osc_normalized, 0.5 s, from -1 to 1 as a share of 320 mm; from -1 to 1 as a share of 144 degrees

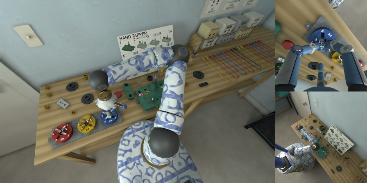R 314 155 109, 3 1 -100, -24 97 1, 52, tips 0 -11 146, 13 9 146, -65 37 146. Base. Head -22 55. Camera 7 125 675, 53 -21 -82, -37 -93 0

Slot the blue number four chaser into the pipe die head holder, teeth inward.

[-0.003, 0.010, -0.068, -0.002, 0.001, 0.012, 0.48, 0.000, 0.000, 0.000, 0.000, 0.000, 0.000, 0.000, 0.000, 0.000, 0.000, 0.000, 0.000, 0.000, 0.000]
